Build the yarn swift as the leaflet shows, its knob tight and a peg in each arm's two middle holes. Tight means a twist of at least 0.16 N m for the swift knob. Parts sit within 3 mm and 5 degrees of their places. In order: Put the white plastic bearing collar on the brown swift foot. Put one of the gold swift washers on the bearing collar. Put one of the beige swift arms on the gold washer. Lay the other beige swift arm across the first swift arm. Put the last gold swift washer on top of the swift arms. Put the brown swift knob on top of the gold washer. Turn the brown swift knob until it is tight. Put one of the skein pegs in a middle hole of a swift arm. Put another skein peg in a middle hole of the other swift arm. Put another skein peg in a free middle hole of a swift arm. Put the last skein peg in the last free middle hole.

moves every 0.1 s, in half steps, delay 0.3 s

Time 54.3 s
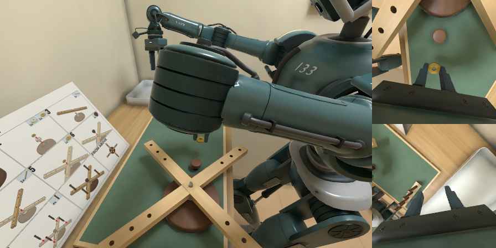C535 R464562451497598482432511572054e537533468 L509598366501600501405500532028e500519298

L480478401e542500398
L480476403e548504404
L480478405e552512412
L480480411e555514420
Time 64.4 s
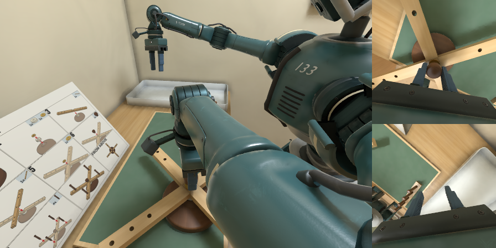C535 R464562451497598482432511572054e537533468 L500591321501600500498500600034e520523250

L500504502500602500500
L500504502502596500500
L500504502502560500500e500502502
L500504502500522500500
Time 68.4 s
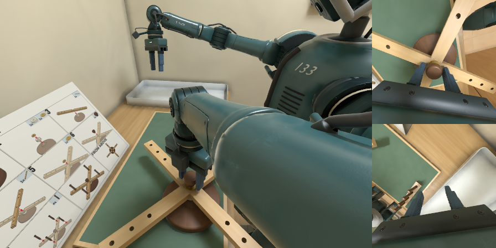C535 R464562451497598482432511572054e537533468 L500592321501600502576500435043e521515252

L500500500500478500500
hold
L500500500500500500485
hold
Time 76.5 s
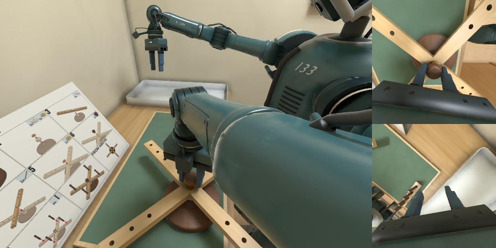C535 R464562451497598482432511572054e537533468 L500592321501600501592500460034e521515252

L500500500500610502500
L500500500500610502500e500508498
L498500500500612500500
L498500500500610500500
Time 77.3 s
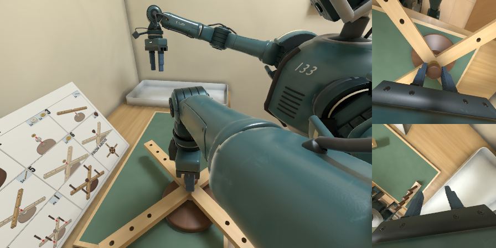C535 R464562451497598482432511572054e537533468 L500593321501600501478501403034e521519251

L500500502500610500500
L500500502500610500500
L500500502502612500500e500506498
L500500502502612500500
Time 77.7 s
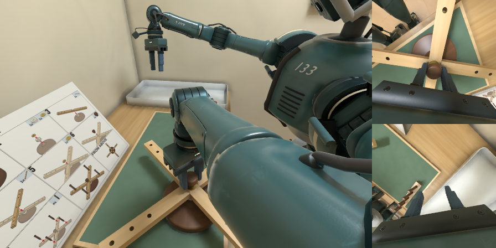C535 R464562451497598482432511572054e537533468 L500593321501600501413501451034e520520250

L500500502500610500500
L500500502500610500500e498506500
L500500502502612500500
L500500502502610500500
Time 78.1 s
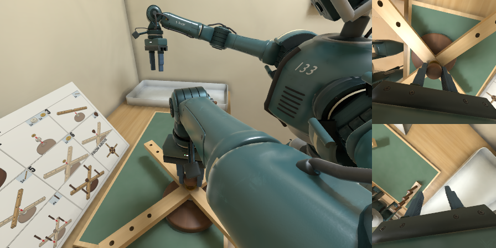C535 R464562451497598482432511572054e537533468 L500593321501600501402501522034e520522250

L500500502500610500500e500504496
L500500502502610502500
L500500502502612500500
L500500502500610500500e500504496
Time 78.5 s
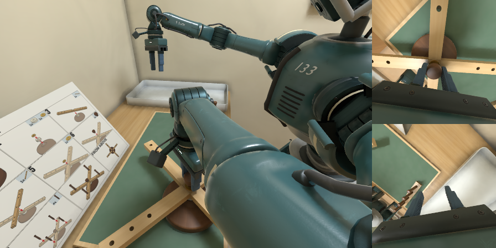C535 R464562451497598482432511572054e537533468 L500593321501600500459500591034e520524250

L500500502502610500500
L500500502502610500500e502504496
L500500500500602500500
L500500500500564500500
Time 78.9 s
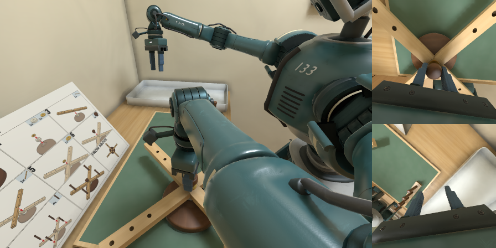C535 R464562451497598482432511572054e537533468 L500593321501600500531499595034e520525250

hold
L500500500500504500500
hold
L500500500500500500510
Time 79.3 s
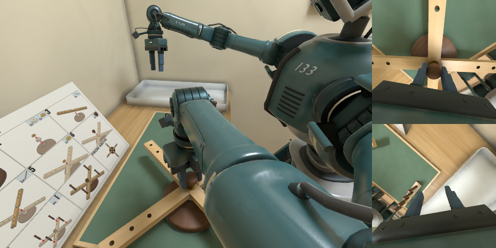C535 R464562451497598482432511572054e537533468 L500593321500600501589499545034e520526249

L500500500500500500509
hold
hold
L500500500500492500500
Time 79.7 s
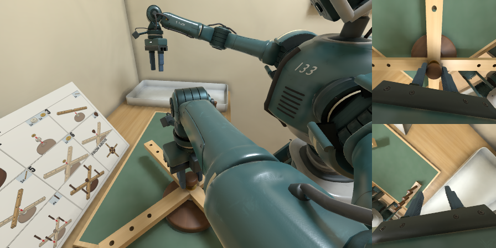C535 R464562451497598482432511572054e537533468 L500593321500600501590499544040e520526249

L500500500500454500500
L500500500500412500500e500494502
L500500500500394500500
L500500500500390500500e502490500
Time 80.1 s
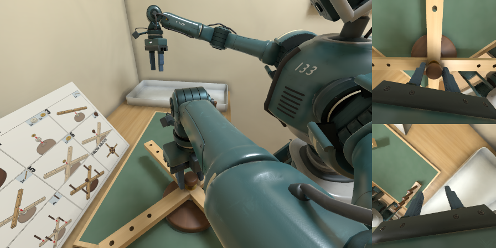C535 R464562451497598482432511572054e537533468 L500593321500600501590499544043e520526249

L500500500500390500500
L500500500500390500500
L500500500502390500500e504492498
L500500500502388500500
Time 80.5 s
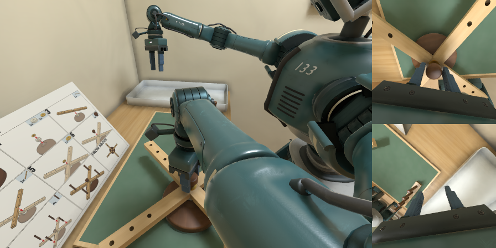C535 R464562451497598482432511572054e537533468 L500593321500600500536499593043e520525249

L500500500500390498500
L500500500500390498500e500492504
L500500500500388500500
L500500500500390500500
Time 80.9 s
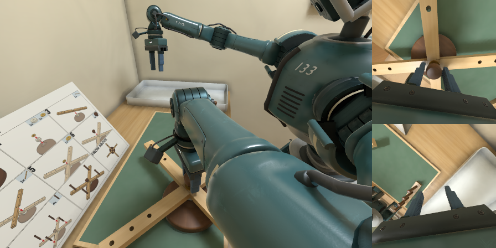C535 R464562451497598482432511572054e537533468 L500593321500600501464499593043e520523250

L500500500500390500500e500492502
L500500500500390500500
L500500500500392500500
L500500500500390500500e502490504
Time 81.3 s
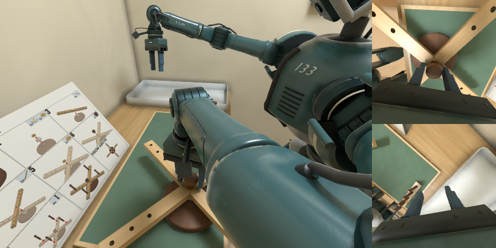C535 R464562451497598482432511572054e537533468 L500593321501600501407500536043e520522250

L500500500500390500500
L500500502500390500500
L500500500500388498500e500490504
L500500500500388498500
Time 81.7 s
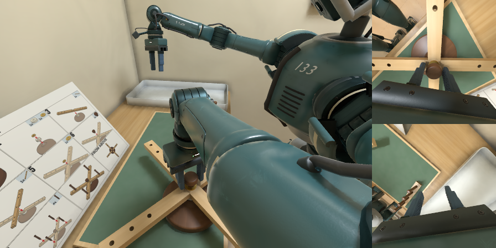C535 R464562451497598482432511572054e537533468 L500593321501600501410501456043e520520250

L500500500500390500500
L500500500500392500500e502488504
L500500500500390500500
L500500500500390500500
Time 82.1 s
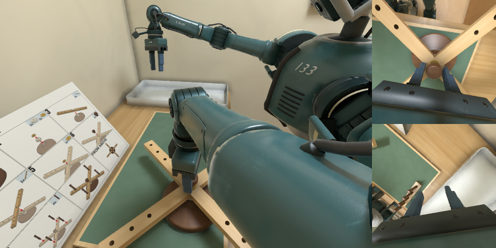C535 R464562451497598482432511572054e537533468 L500593321501600501483501401043e521518251

L500500500500390500500e502488504
L500500500500398498500
L500498500500436498500
L500500500500476500500
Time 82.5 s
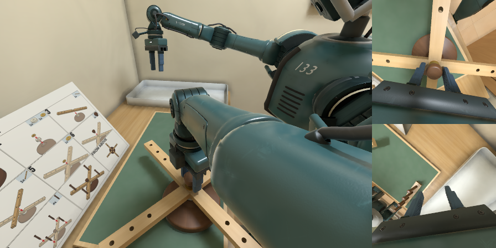C535 R464562451497598482432511572054e537533468 L500593321500600501561501421043e521517251

hold
L500500500500500500485
hold
hold
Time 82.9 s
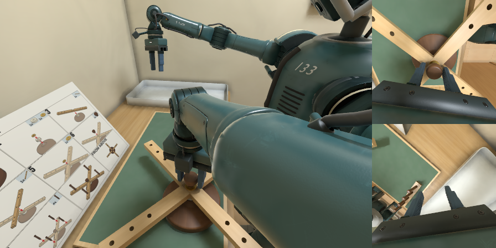C535 R464562451497598482432511572054e537533468 L500593321501600501591500460043e521515252

hold
L500500500500508500500
L500500500500546500500
L500500500500588500490
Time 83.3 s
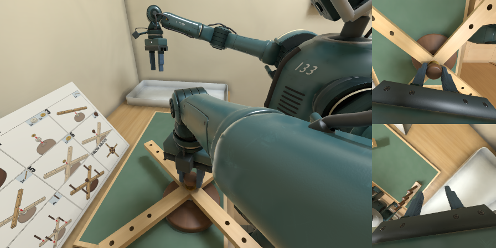C535 R464562451497598482432511572054e537533468 L500593321501600501592500460034e521515252

L500500500500606500500e498506498
L498500500500610502500
L498500500500612502500
L498500500500610500500e498508498
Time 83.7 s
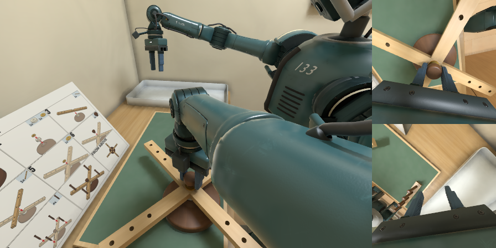C535 R464562451497598482432511572054e537533468 L500593321501600501573500431034e521517251

L498500500500610502500
L498500500500610502500
L498500502500612500500e498506498
L498500502500610500500
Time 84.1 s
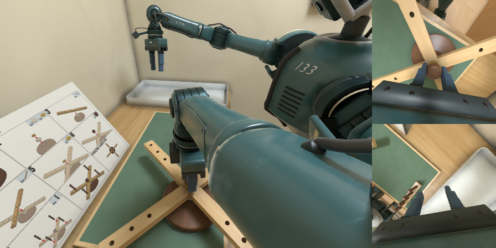C535 R464562451497598482432511572054e537533468 L500593321501600501498501400034e520518251

L498500502502612502500
L500500502502612500500e500506498
L500500502500610500500
L500500502500610500500
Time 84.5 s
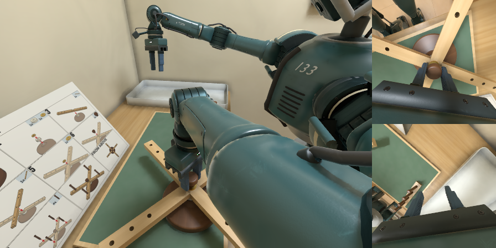C535 R464562451497598482432511572054e537533468 L500593321501600500432501426034e520520251

L500500502502610500500e500506498
L500500502502612500500
L500500502502610500500
L500500502502610500500e500506498
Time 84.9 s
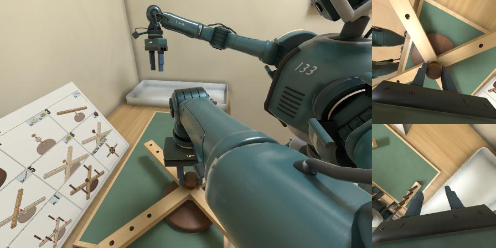C535 R464562451497598482432511572054e537533468 L500593321501600500400501500034e520522250

L500500502502610500500
L500500502502612502500
L500500502502610502500e502504498
L500500502502610500500
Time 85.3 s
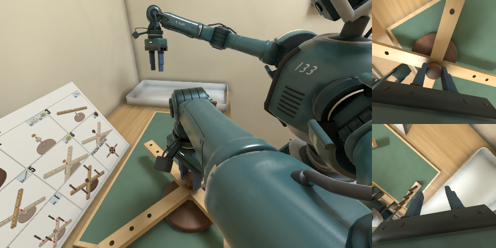C535 R464562451497598482432511572054e537533468 L500593321501600500441500581034e520523250

L500500502502610500500
L500500502502610500500e500506498
L500500500502610500500
L500500500502604500500
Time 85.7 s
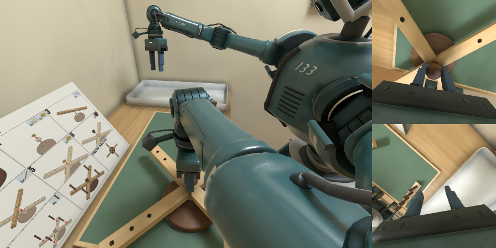C535 R464562451497598482432511572054e537533468 L500593321500600500510500599034e520524250

L500500500500564500500
L500500500500524500500
hold
hold
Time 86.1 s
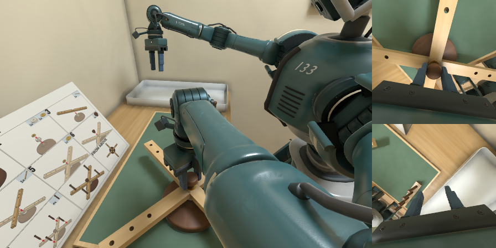C535 R464562451497598482432511572054e537533468 L500593321500600501580499560034e520526249

L500500500500500500510
L500500500500500500509
hold
hold
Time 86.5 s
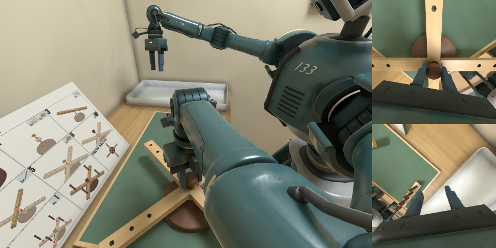C535 R464562451497598482432511572054e537533468 L500593321500600501590499543034e519526249

L500500500500492500500
L500500500500454500500e502492500
L500500500500412500500
L500500500500394498500
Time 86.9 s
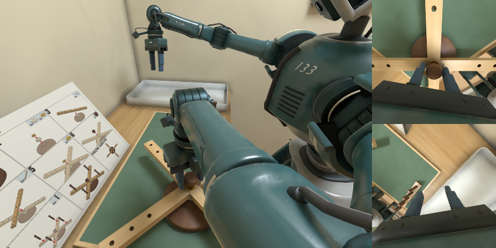C535 R464562451497598482432511572054e537533468 L500593321500600501590499543043e519526249

L500500500500392498500e500492502
L500500500500390500500
L500500500500390500500
L500502500500390500500e502492500
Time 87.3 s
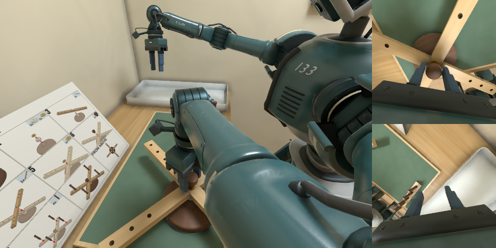C535 R464562451497598482432511572054e537533468 L500593321500600501563499578043e520526249

L500500500500392500500
L502498500500390500500
L500500500500390500500e500492502
L500500500500390500500
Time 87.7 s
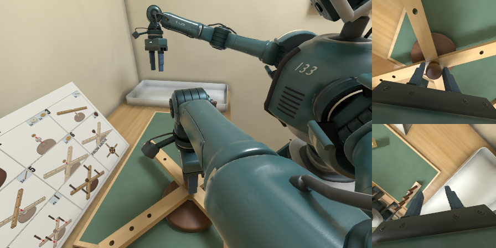C535 R464562451497598482432511572054e537533468 L500593321501600501476499597043e520524250

L500500500500390500500
L500500500500392500500e502492502
L500500500500392500500
L500500500500390500500
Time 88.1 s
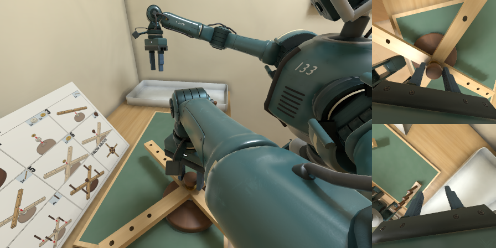C535 R464562451497598482432511572054e537533468 L500593321501600500412500547043e520522250

L500500500500390500500e502490500
L500500500500392500500
L500500502500390500500
L500500500500390500500e502490502
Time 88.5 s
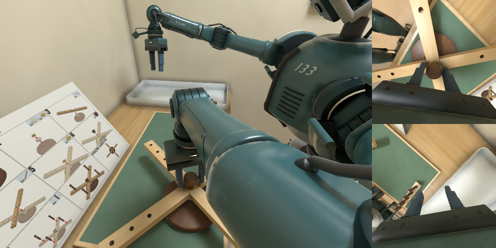C535 R464562451497598482432511572054e537533468 L500593321501600501406501467043e520521250

L500500500500390500500
L500500500500390500500
L500500500500392500500e502490502
L500500500500390500500
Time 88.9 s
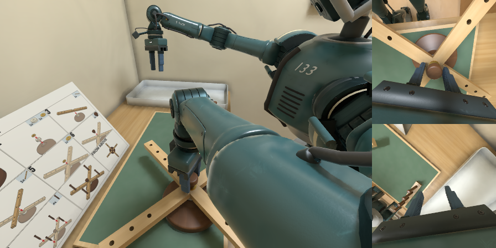C535 R464562451497598482432511572054e537533468 L500593321501600501460501408043e520519251

L500500500500390498500
L500500500500390498500e500488506
L500500500500398500500
L500500500500436500500
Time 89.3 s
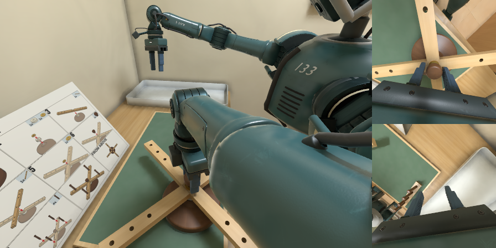C535 R464562451497598482432511572054e537533468 L500593321500600501530501405043e521517251

hold
hold
L500500500500500500460
L500500500500500500460
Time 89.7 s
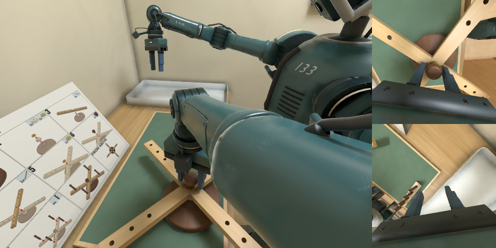C535 R464562451497598482432511572054e537533468 L500593321501600501588500452043e521516252

L500500500500500500460
hold
L500500500500508500500
L500500500500548500500
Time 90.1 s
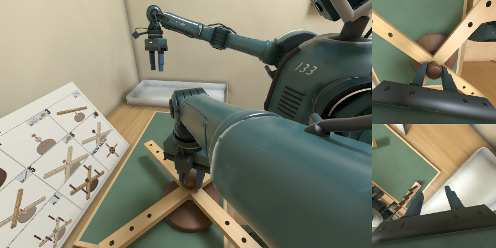C535 R464562451497598482432511572054e537533468 L500593321501600501590500456035e521516252

L500500500500588502500e500504498
L500500500500606502500
L500500500500610500500
L500500500500610500500e498510498
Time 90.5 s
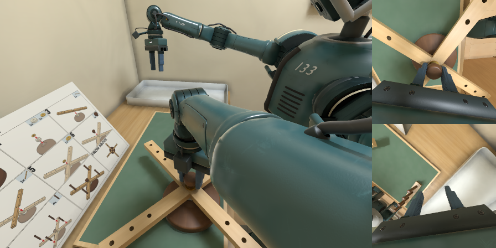C535 R464562451497598482432511572054e537533468 L500593321501600501582500443034e521516252

L500500500500610502500
L500500500500608500500
L500500500500610500500e500506496
L500500500502610500500
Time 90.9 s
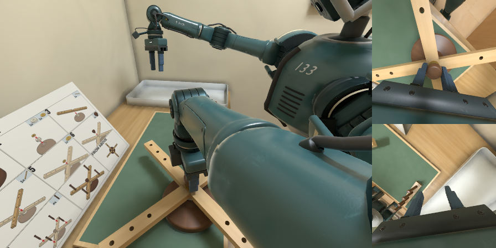C535 R464562451497598482432511572054e537533468 L500593321501600501515500401034e520518251

L500500502500608500500
L500500502500608500500e498504500
L500500502502612500500
L500500502502612500500
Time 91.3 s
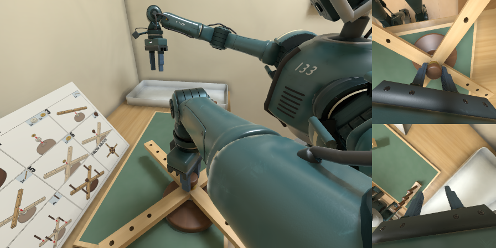C535 R464562451497598482432511572054e537533468 L500593321501600501438501422034e520520251

L500500502502610500500e500504498
L500500502500608500500
L500500502500610500500
L500500502502610500500e500508498
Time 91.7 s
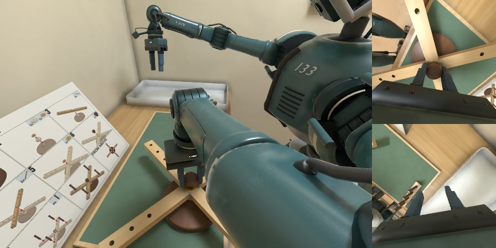C535 R464562451497598482432511572054e537533468 L500593321501600500400501493034e520522250

L500500502502610500500
L500500502500610500500
L500500502500610500500e500506498
L500500502502608500500
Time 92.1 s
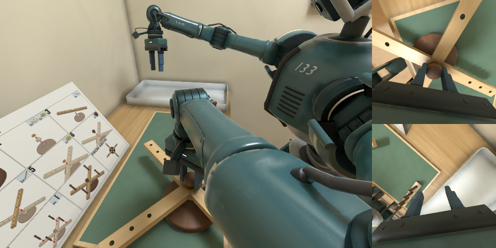C535 R464562451497598482432511572054e537533468 L500593321500600500427500568034e520523250

L500500502500610500500e500504498
L500500502500610500500
L500500502502610500500
L500500500502610500500e502502498
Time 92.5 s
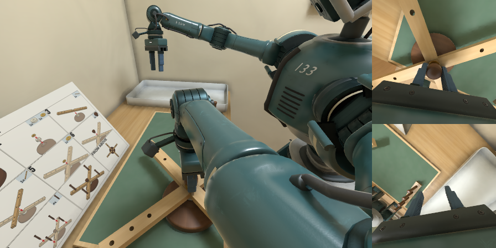C535 R464562451497598482432511572054e537534468 L500593321500600501501499600034e520525250

L500500500500604500500
L500500500500566500500
L500500500500526500500
hold
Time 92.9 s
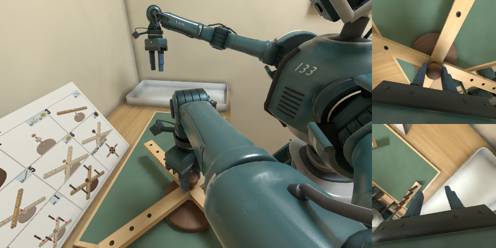C535 R464562451497598482432511572054e537533468 L500593321500600501566499575034e520526249

hold
L500500500500502500516
hold
hold
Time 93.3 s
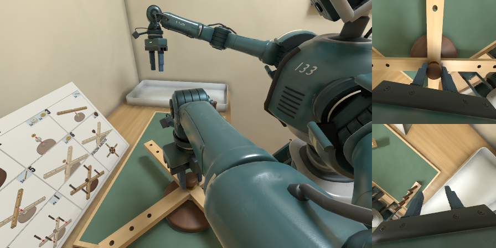C535 R464562451497598482432511572054e537533468 L500593321501600501589499545034e520526249

L500500500500502500500
hold
hold
L500476500
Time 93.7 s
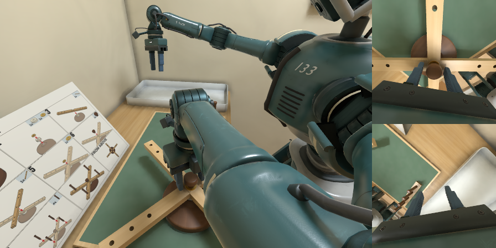C535 R464562451497598482432511572054e537533468 L500593321501600501590499544050e520526249

L502452500
L502448500
L500456500
L500474500
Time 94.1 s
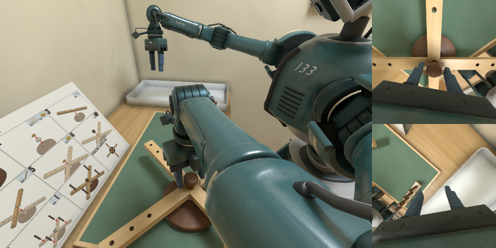C535 R464562451497598482432511572054e537533468 L500591321501600501590499544050e520525249

hold
hold
L500500500
hold
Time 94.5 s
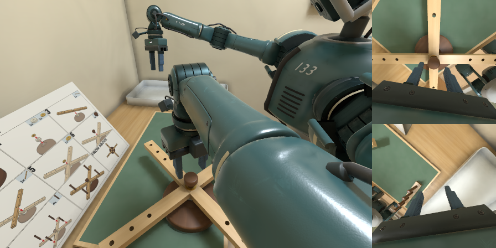C535 R464562451497598482432511572054e537533468 L500582321500600501590499544050e521523249

B497496500
B491488500
B486479500
B482473500
B481471501
B482474501
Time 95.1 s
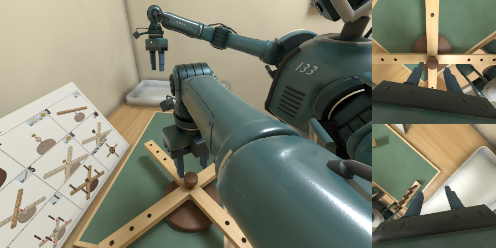C535 R466562452497598482432511572054e539533470 L502582322501600501590499544050e523522250

B485479501
B490486500
B496494500
hold
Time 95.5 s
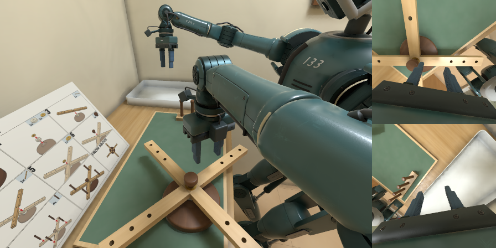C535 R475562462497598482432511572054e548533480 L511582332501600501590499544050e533522261

hold
hold
hold
hold
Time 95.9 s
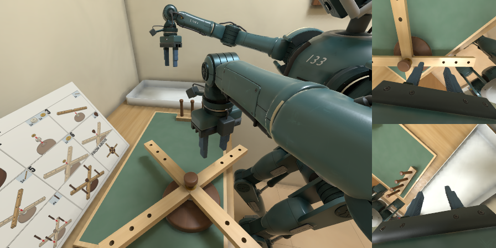C535 R479562466497598481432511572054e552533484 L516582336500600501590499544050e536522264

hold
L505500526500490500500
L508500554500480500497
L511500578500472500500
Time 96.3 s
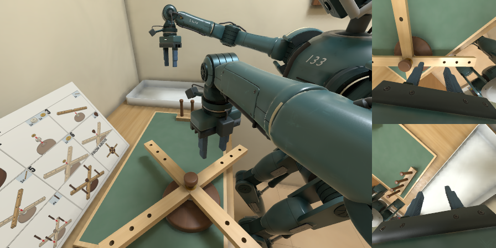C535 R479562466497598482432511572054e551533483 L515582336501600501590499544050e536522264

L516500591500468500500e451470582
L518500599500466500500e454466594
L516500599502464500500
L516500597502464500500
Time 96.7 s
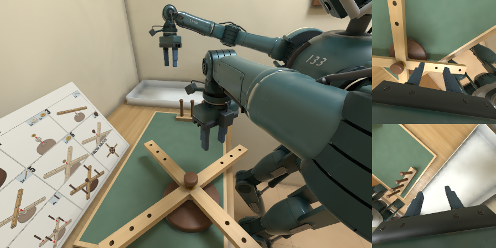C535 R479562466497598482432511572054e551533484 L517582346500600501583499555047e530520272

L518502599502464500497
L516500599500464500500e482482601
L516500599502464500500e490482600
L516500597502464500500e496488598
